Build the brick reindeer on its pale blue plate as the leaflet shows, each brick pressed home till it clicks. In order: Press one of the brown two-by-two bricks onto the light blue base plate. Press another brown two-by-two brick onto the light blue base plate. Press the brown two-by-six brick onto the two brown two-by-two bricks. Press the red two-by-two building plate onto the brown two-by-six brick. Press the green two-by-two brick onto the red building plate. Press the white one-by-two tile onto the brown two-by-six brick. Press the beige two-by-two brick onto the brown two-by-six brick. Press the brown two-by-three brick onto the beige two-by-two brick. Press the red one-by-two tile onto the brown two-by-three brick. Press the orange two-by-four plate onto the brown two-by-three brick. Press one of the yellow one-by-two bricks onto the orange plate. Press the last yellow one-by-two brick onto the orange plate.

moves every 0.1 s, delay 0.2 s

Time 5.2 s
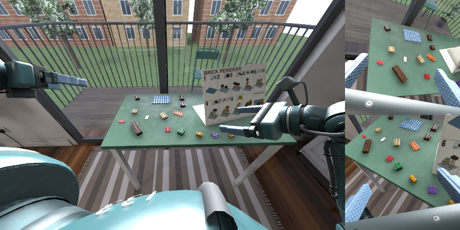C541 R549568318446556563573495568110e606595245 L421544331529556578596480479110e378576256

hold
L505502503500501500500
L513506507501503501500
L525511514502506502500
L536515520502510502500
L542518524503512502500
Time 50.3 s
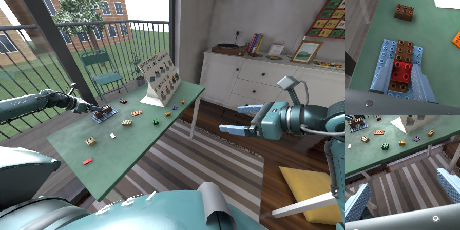C541 R549567318446556563573495568110e606594245 L391607381539570559583500444030e376545278

L501507501499500501500
L501510500498501501500
L501512499
L501510499
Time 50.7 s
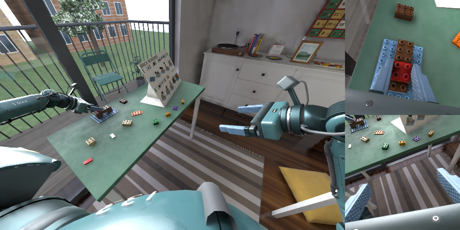C541 R549567319446556563573495568110e606595245 L391608381539571559583500444030e376545278

L501510499498500501500
hold
hold
L501507500499500501500
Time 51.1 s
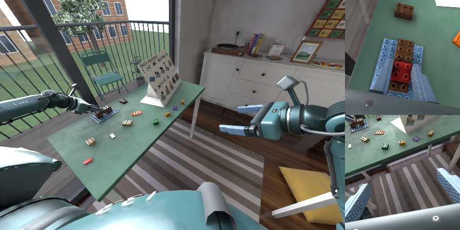C541 R549567319446556563573495568110e606595245 L391608381539571559583500444030e376546279

L501503500
L500502501500500500500
L500501501500500500510
hold
hold
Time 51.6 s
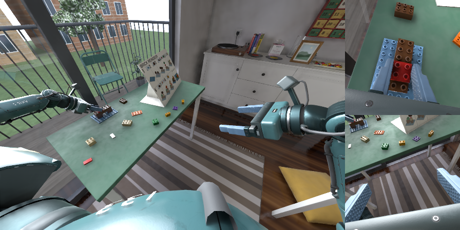C541 R549567318446556563573495568110e606594245 L391608381539571559583500444030e376546278

hold
L501498500
L501490500
L504482498501502500500
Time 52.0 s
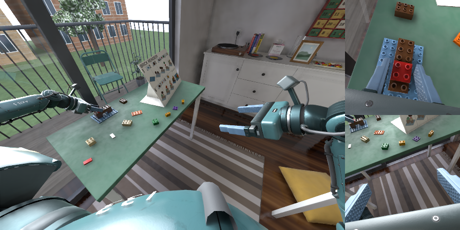C541 R549567318446556563573495568110e606594245 L391609381539571559583500444040e376546278

L519480494501505499500
L537484491501507498511
L548491491502508498500
L551497490503509498500
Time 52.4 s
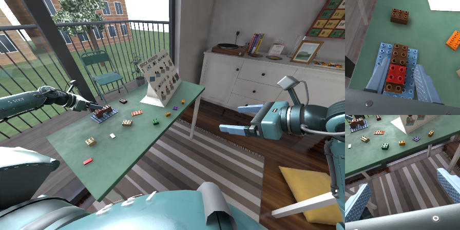C541 R549567318446556563573495568110e606594245 L397602380542570557580500441042e375544275

L553500489502510498500
L553500489502510498500
L553500490502510497500
L553500489502511497500
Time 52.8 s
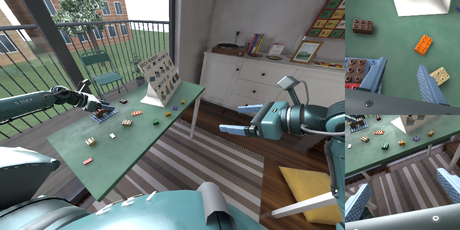C541 R549567318446556563573495568110e606594245 L416600376550567554573500432051e375544275

L553499489502511497500
L552499490502511497500
L552500490502511497500
L552500489501510497500e510504519
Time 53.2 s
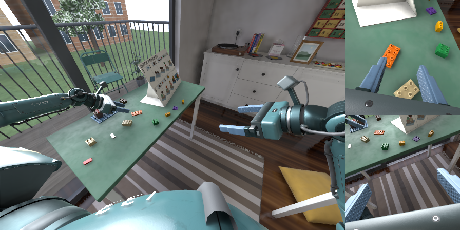C541 R549567318446556563573495568110e606594245 L438600372561564548562500421051e377546279

L552499489501509497500
L550500490502509498500
L541514492501508498500
L529525494500507498500
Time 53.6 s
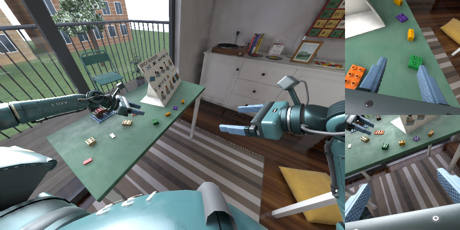C541 R549567318446556563573495568110e606594245 L461600368570560539549500413051e381548287

L515526497500504498500
L504520499501502499500
L500511500
L500505500
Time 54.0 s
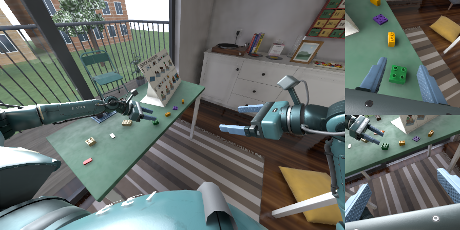C541 R549567318446556563573495568110e606594245 L474608365575558533540499408051e386553294

hold
hold
hold
L500503501
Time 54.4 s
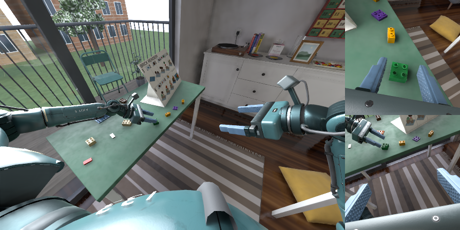C541 R549567318446556563573495568110e606594245 L474611365575557533540500408051e387555294

L502507502
L505512503
L506516503
L505513502
L502508502500499500492
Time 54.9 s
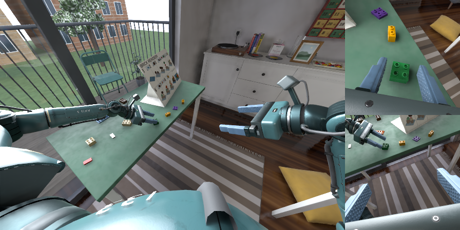C541 R549567318446556563573495568110e606594245 L475614366575557533540500408051e388556295

L501503501
L500502500
L500501500
L500501500500500500460
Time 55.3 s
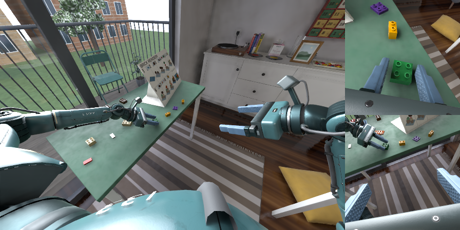C541 R549567318446556563573495568110e606594245 L476618367575557533540500409043e389558296

L500500500500500500460
L500500500500500500465
hold
L500498500
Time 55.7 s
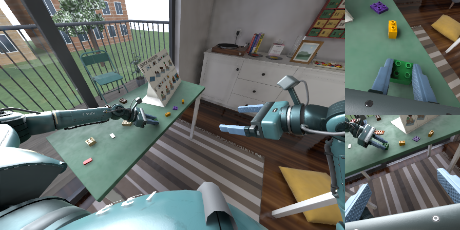C541 R549567318446556563573495568110e606594245 L477618367575557533540500409031e390559296

L498490500
L493481500500498500500
L480476502500496500500
L465475504500494500500
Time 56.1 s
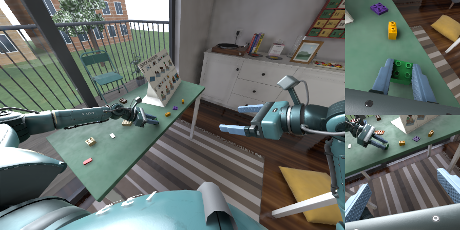C541 R549567318446556563573495568110e606594245 L476616367575557533540500409030e389558296

L455479506500492500500
L451486507500491500500
L449491507500491500500
L448492508500490500500
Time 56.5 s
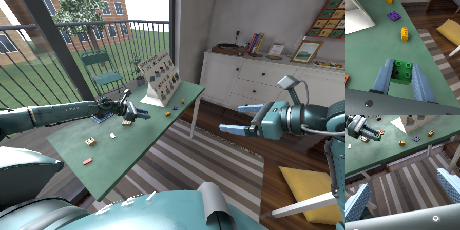C541 R549567318446556563573495568110e606594245 L463606368572557540548500412030e382551289

L448493507500490500500
L448493508500490500500
L448493508500490500500
L448492508500490500500
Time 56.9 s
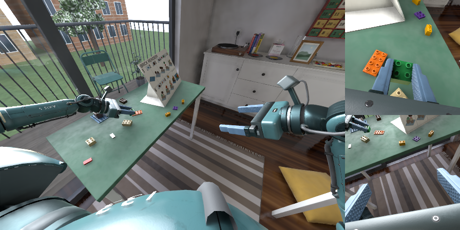C541 R549567318446556563573495568110e606594245 L441603371565557549560500420030e376547279

L448492507500490500500
L448492507500490500500
L448492507500490500500
L449494508500491500500
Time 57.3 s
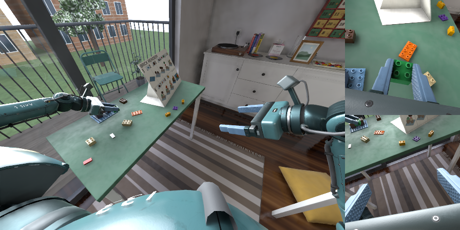C541 R549567318446556563573495568110e606594245 L419599374558557558571500430030e374543272

L452500510500492501500
L456506511500493501500
L474512510500495500500
L491514507500497500500
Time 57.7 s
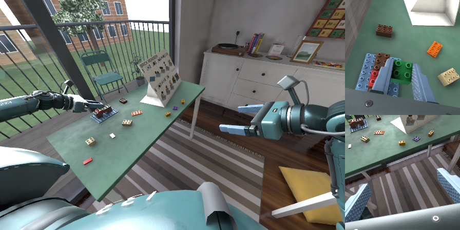C541 R549567318446556563573495568110e606594245 L397597377549557566580500440030e373541270

L500511504
hold
hold
L500500500
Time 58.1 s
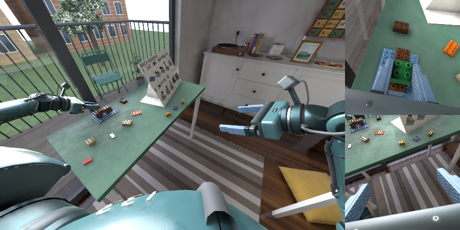C541 R549567318446556563573495568110e606594245 L390602380546557568583500444030e374544273

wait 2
L502501502
L503502504500499500500
L503502504
L502502502
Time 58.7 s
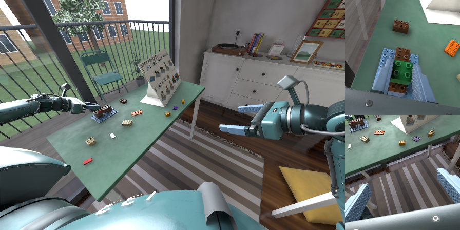C541 R549567318446556563573495568110e606594245 L391602381546557568583500444030e374544274

L501503501
L500505500
L501504499
L502501499
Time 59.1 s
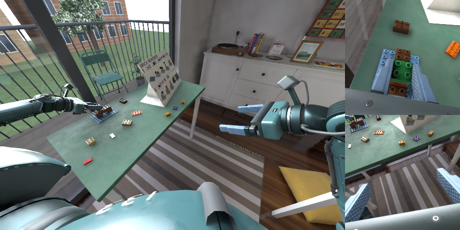C541 R549567318446556563573495568110e606594245 L391604381545557568583500445030e375545275

L501500501
L499500502
L498501501
L498501498
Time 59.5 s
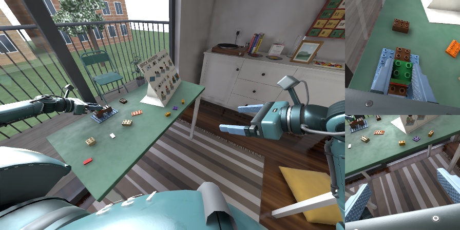C541 R549567318446556563573495568110e606594245 L391604382545557568583500445030e375545275

hold
L501501498
L501501500
L501501501
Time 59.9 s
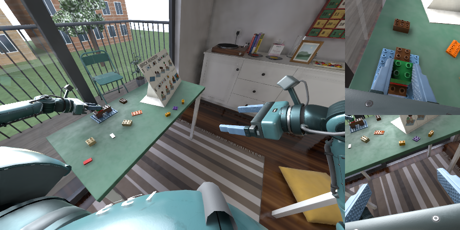C541 R549567318446556563573495568110e606594245 L391604381545557569583500445030e375545275

L500503501
L500506501499500501500
L500509500
L500512500498501501500
hold
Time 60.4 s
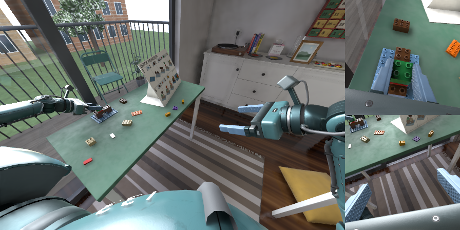C541 R549567319446556563573495568110e606594245 L391604381545558568583501445030e374545275

hold
L500506500499500501500
L500503500500500501500
L500502501
L500501501500500500510
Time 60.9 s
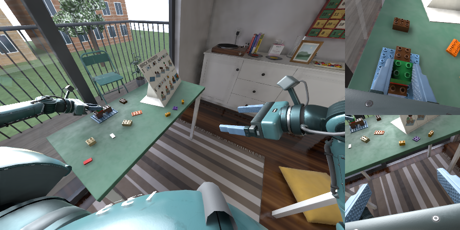C541 R549567319446556563573495568110e606594245 L391605381545557568583500444030e375546276

hold
hold
hold
L500498500
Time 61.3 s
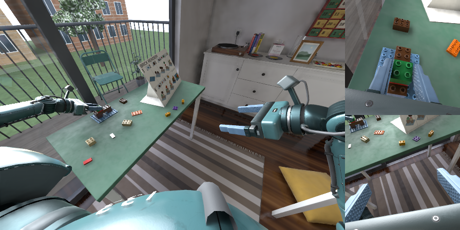C541 R549567318446556563573495568110e606594245 L391605381546557568583500444040e375545275

L500490498499500501500
L500482494498500502511
L508478482494502504500
L518482471489503507500
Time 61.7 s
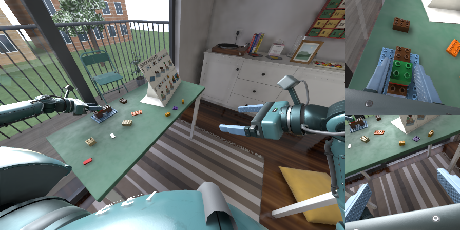C541 R549567318446556563573495568110e606594245 L391604381545558568583500444040e375545274

L523492466486503510500
L524502466485503511500
L524508467485503510500
L524509468486503510500
